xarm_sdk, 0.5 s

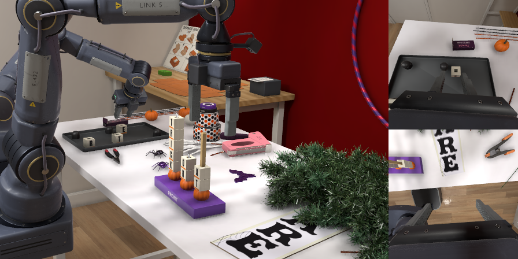R 321 -500 303, 0 0 -100, 0 -100 0, 110. L 560 399 85, 1 64 -77, 100 -3 -1, 39. Base. Camera -254 -1316 571, 53 80 -27, 84 -54 3
right.set_servo_cartesian([321.0, -500.0, 302.7, -180.0, 0.1, 0.0])
right.set_gripper_position(850)
left.set_servo_cartesian([560.3, 399.1, 84.7, -179.5, -39.8, 87.9])
left.set_gripper_position(301)
base.move(0.0, 0.0, 0.0)

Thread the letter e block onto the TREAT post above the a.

right.set_servo_cartesian([321.1, -500.3, 302.8, -180.0, 0.1, 0.0])
left.set_servo_cartesian([569.2, 426.9, 82.1, -180.1, -40.0, 92.5])
